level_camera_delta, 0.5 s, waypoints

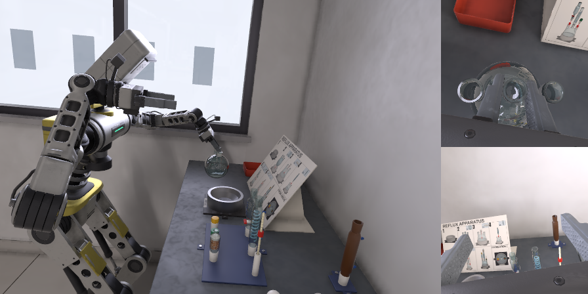R -120 113 746, 98 7 19, 19 -1 -98, 110. L 29 432 1394, 63 78 1, 1 0 -100, 26. Base. Camera 579, 3 29 96, 100 -9 0

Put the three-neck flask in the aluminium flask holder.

R500500500 L500452479500501500474 B500500500
